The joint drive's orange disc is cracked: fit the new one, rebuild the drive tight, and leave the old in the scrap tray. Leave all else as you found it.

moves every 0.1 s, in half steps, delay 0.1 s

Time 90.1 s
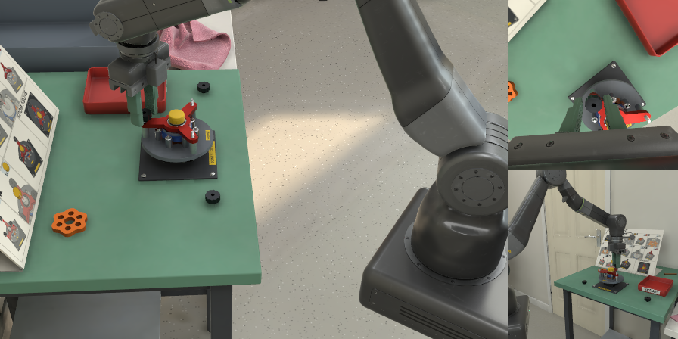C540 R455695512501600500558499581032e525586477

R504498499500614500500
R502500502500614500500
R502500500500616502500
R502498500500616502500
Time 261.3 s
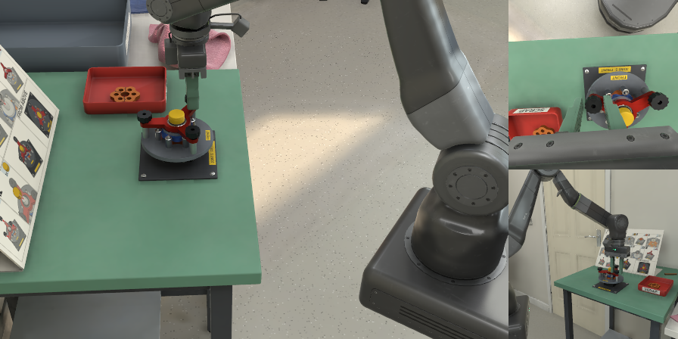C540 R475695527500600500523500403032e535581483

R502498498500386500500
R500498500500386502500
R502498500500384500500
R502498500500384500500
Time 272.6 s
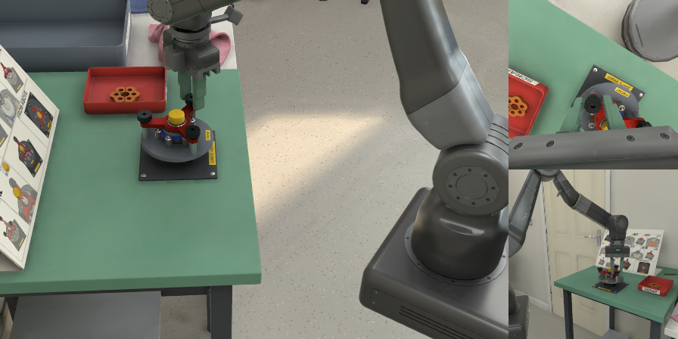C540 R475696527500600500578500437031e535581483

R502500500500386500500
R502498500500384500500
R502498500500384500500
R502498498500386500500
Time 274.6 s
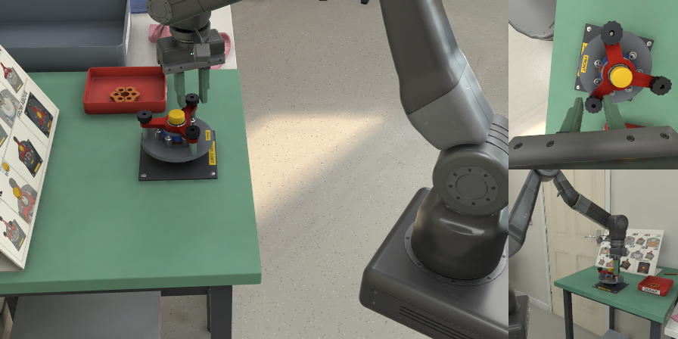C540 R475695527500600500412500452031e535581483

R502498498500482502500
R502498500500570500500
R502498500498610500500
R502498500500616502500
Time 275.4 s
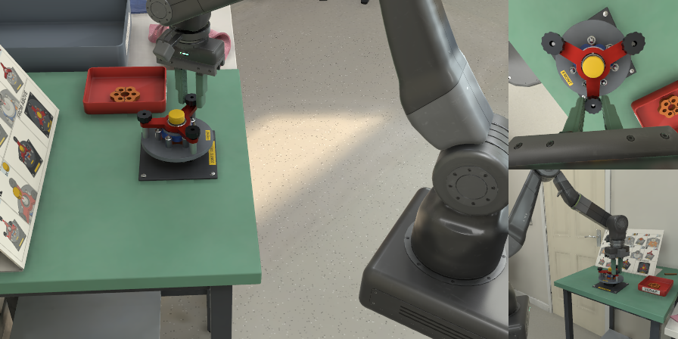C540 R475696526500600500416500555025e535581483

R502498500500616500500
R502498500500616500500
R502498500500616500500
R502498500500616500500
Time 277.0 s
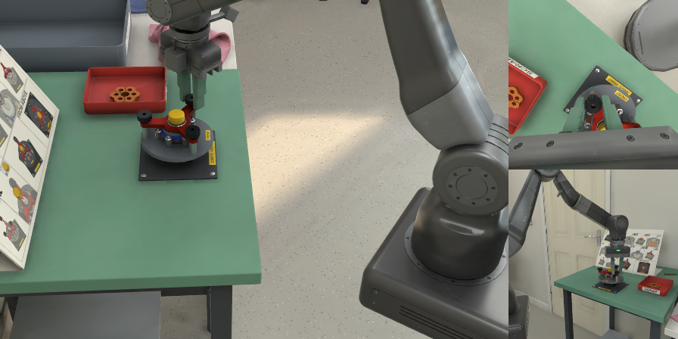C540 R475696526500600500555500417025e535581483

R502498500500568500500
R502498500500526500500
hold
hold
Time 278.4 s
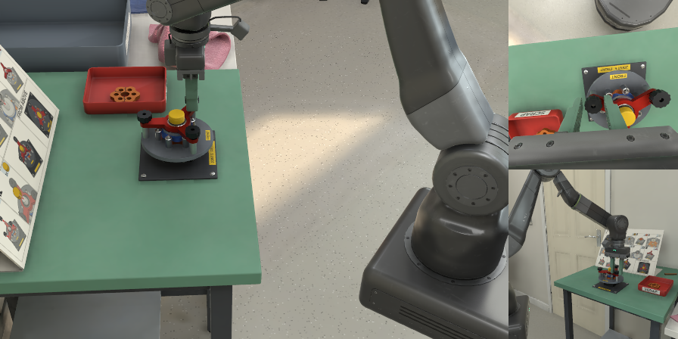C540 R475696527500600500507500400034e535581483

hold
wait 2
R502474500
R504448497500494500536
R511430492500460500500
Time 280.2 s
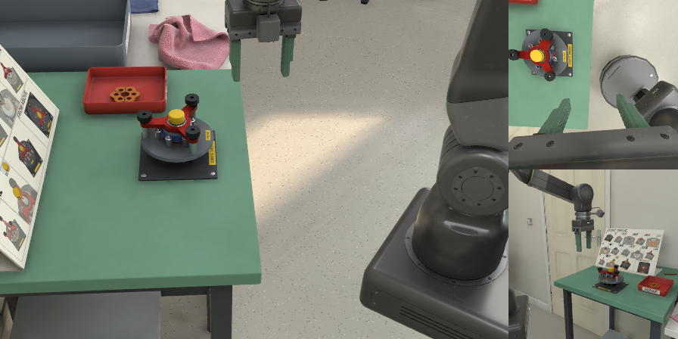C540 R505665503500600500597500523070e578566464

hold
hold
R500498500
hold
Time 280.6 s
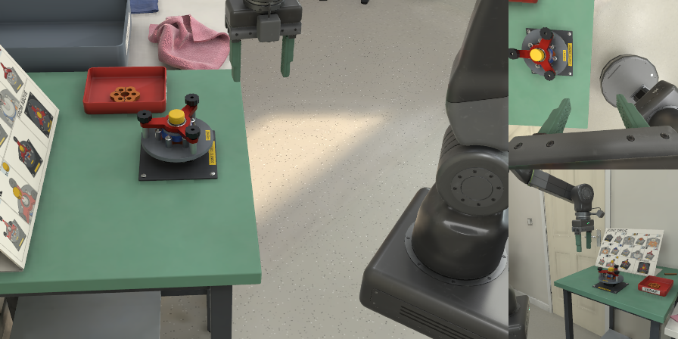C540 R505665503500600500597500523070e578566464

hold
hold
hold
hold
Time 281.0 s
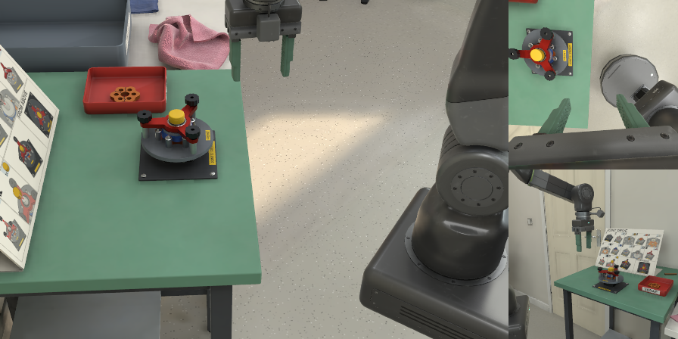C540 R505665503500600500597500523070e578566464

done
